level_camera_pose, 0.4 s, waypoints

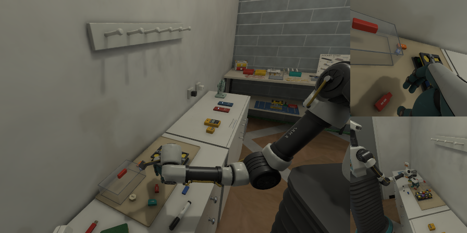R -83 600 598, -1 100 0, -40 -1 92, 33, tips 15 23 124, 24 71 126, 7 71 125, -10 40 66, -22 39 59. Base. Camera 1487, -1 45 89, 100 3 0
R479650399499600500460499592033t500500500i500500500m500500500r500500500l500500500 B500500500

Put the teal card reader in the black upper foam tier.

R471654377500600500491500600034m500501500
